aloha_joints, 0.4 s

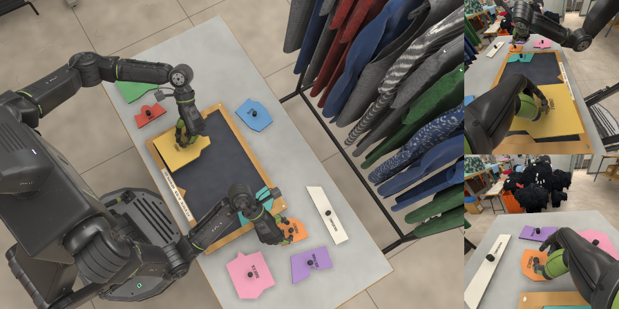R joints 13 13 4 105 -37 -100 115, 462 -460 54, 54 -31 -78, -50 -87 -1, 17, tips 15 24 124, 15 69 125, 6 43 74, -10 40 66, -21 39 59. L joints 61 19 -69 76 107 -79 -28, 399 -23 79, -55 -3 -84, -6 100 0, 4, tips 15 -32 125, 16 -58 126, 6 -45 66, -10 -42 58, -22 -40 53. Torso joints 415. Base. Camera 212 -477 1336, 21 24 -95, 74 -67 0
[1.061, 0.328, -1.196, 1.318, 1.861, -1.375, -0.494, 0.05, 0.015, -0.032, 0.125, 0.016, -0.058, 0.126, 0.006, -0.045, 0.066, -0.010, -0.042, 0.058, -0.022, -0.040, 0.053, 0.229, 0.234, 0.076, 1.824, -0.649, -1.740, 2.000, 0.18, 0.015, 0.024, 0.124, 0.015, 0.069, 0.125, 0.006, 0.043, 0.074, -0.010, 0.040, 0.066, -0.021, 0.039, 0.059, 0.415, 0.000, 0.000, 0.000]

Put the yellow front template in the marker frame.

[1.045, 0.304, -1.234, 1.263, 1.864, -1.364, -0.566, 0.00, 0.017, -0.041, 0.123, 0.017, -0.051, 0.124, 0.006, -0.045, 0.066, -0.010, -0.042, 0.058, -0.021, -0.040, 0.053, 0.229, 0.234, 0.077, 1.825, -0.649, -1.740, 2.000, 0.18, 0.015, 0.024, 0.124, 0.015, 0.068, 0.125, 0.006, 0.043, 0.075, -0.010, 0.040, 0.066, -0.021, 0.040, 0.059, 0.415, 0.000, 0.000, 0.000]
